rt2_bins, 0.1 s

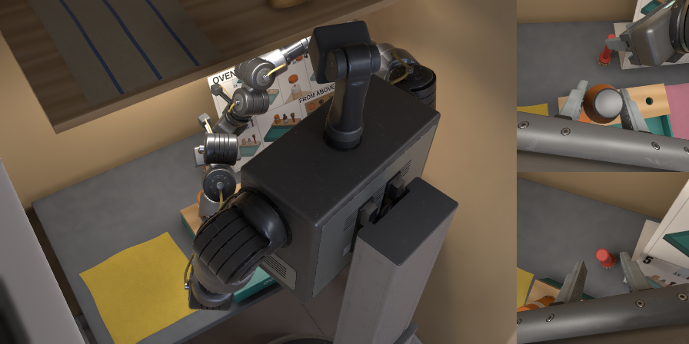R 553 -138 997, 51 16 -84, 30 -95 0, 50. L 454 -44 1054, 50 -32 -81, -56 -83 -1, 45. Base. Camera -376 665 2306, 44 -46 -77, -72 -69 1

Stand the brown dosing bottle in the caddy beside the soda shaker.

0 128 128 128 128 128 128 139 119 121 113 129 129 117 176 128 128 128
